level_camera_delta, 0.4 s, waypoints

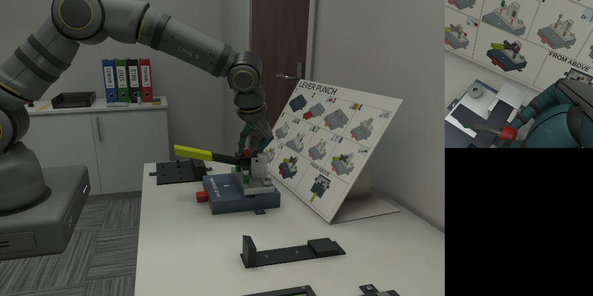R 56 253 756, -44 84 32, 90 40 19, 6, tips 13 26 105, 13 53 105, 5 37 55. Base. Camera 385, 0 31 95, 100 1 0

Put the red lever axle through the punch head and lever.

R533505461527520525494t500507498i501494498m500500500 B500500500
